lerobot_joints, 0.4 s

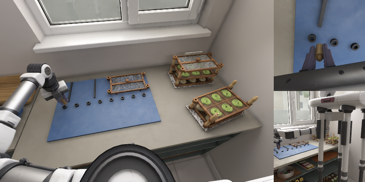R joints -79 85 90 88 95 89 145, 706 322 835, 0 0 -100, 44 -90 0, 17. Torso joints 615. Base. Head -10 50. Camera 246 -13 1402, 63 -11 -77, -18 -98 0
{"j1.pos": -78.8, "j2.pos": 85.1, "j3.pos": 90.2, "j4.pos": 87.9, "j5.pos": 95.0, "j6.pos": 89.5, "j7.pos": 144.9, "grip.pos": 15, "t1.pos": 614.9, "forward.pos": 0.0, "left.pos": 0.0, "turn_left.pos": 0.0, "pan.pos": -10.1, "tilt.pos": 50.3}

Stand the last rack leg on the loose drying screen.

{"j1.pos": -78.5, "j2.pos": 84.6, "j3.pos": 89.3, "j4.pos": 103.6, "j5.pos": 94.8, "j6.pos": 91.9, "j7.pos": 131.2, "grip.pos": 11, "t1.pos": 616.4, "forward.pos": -0.1, "left.pos": 0.0, "turn_left.pos": 0.0, "pan.pos": -10.1, "tilt.pos": 50.3}
